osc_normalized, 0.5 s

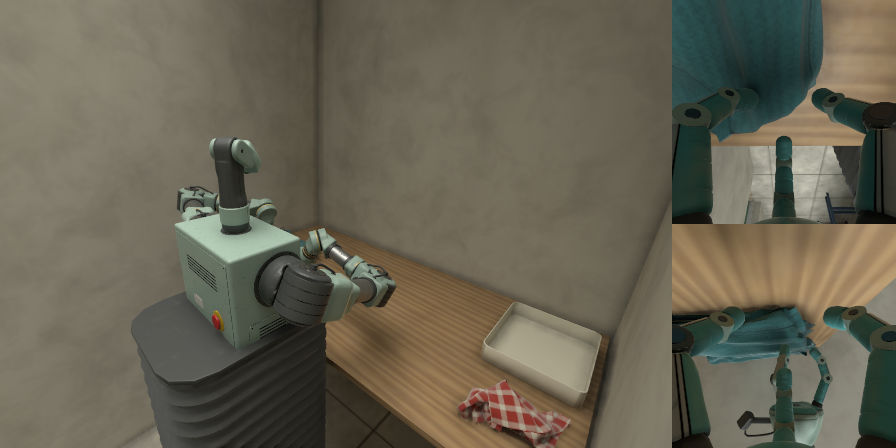R 388 271 902, 0 64 -77, -86 39 32, 80, tips 0 -48 146, 41 24 146, -41 24 147. L 367 423 890, 0 0 -100, 50 -86 0, 56, tips 0 37 147, 31 -18 147, -31 -18 147. Base. Camera -291 -629 1531, 67 66 -36, 71 -71 2

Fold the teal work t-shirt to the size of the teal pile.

[0.000, 0.000, 0.000, 0.000, 0.000, 0.000, -0.13, 0.000, 0.000, 0.000, 0.000, 0.000, 0.000, 0.000, 0.000, 0.000, 0.005, -0.009, -0.159, 0.000, 0.000, 0.000, 0.23, 0.000, 0.006, 0.003, 0.023, -0.015, 0.004, -0.023, -0.011, 0.006, 0.000, 0.000, 0.000]
